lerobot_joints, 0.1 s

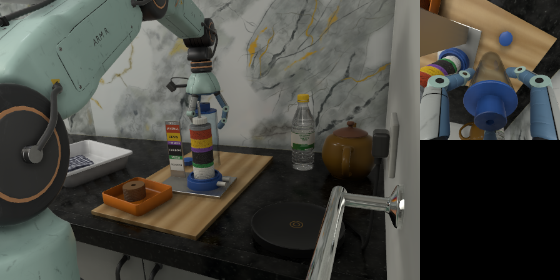R joints 8 50 50 1 74 19, 644 -93 149, -1 0 -100, 89 -46 -1, 62, tips 0 -38 146, 35 19 146, -34 20 146. Torso joints 286. Base. Camera -265 -252 369, 95 16 -28, 14 -99 -7
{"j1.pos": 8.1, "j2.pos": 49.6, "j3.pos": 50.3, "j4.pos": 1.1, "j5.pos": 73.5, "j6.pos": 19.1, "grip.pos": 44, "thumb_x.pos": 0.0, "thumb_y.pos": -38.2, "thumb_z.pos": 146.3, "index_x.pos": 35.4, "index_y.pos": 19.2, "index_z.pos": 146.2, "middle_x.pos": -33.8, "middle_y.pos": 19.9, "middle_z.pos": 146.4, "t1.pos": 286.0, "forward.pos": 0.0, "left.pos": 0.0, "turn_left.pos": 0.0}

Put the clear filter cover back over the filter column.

{"j1.pos": 8.3, "j2.pos": 46.3, "j3.pos": 50.4, "j4.pos": 1.0, "j5.pos": 76.7, "j6.pos": 15.0, "grip.pos": 34, "thumb_x.pos": 0.0, "thumb_y.pos": -25.2, "thumb_z.pos": 143.3, "index_x.pos": 17.8, "index_y.pos": 10.0, "index_z.pos": 141.4, "middle_x.pos": -16.9, "middle_y.pos": 9.9, "middle_z.pos": 141.4, "t1.pos": 286.1, "forward.pos": 0.0, "left.pos": 0.0, "turn_left.pos": 0.0}
